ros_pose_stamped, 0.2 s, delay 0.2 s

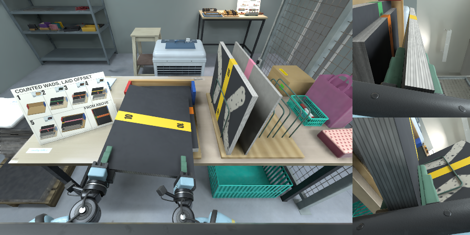R 427 -25 108, 100 0 0, 0 -23 97, 20. L 429 258 175, 100 0 0, 0 -23 97, 20. Base. Head 0 45. Camera 109 1 675, 71 0 -70, 0 -100 0
right_pose: {position: {x: 0.4272, y: -0.0246, z: 0.1082}, orientation: {x: 0.555, y: 0.438, z: 0.555, w: 0.439}}
right_gripper: {position: 0.0200}
left_pose: {position: {x: 0.4286, y: 0.2575, z: 0.1752}, orientation: {x: 0.554, y: 0.438, z: 0.555, w: 0.439}}
left_gripper: {position: 0.0200}
base: {forward: 0.0000, left: 0.0000, turn_left: 0.000}
head: {pan: 0.001, tilt: 0.780}

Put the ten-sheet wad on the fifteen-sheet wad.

right_pose: {position: {x: 0.4272, y: -0.0179, z: 0.0954}, orientation: {x: 0.510, y: 0.490, z: 0.513, w: 0.487}}
right_gripper: {position: 0.0002}
left_pose: {position: {x: 0.4289, y: 0.2657, z: 0.1088}, orientation: {x: 0.510, y: 0.489, z: 0.508, w: 0.492}}
left_gripper: {position: 0.0000}
head: {pan: -0.001, tilt: 0.780}
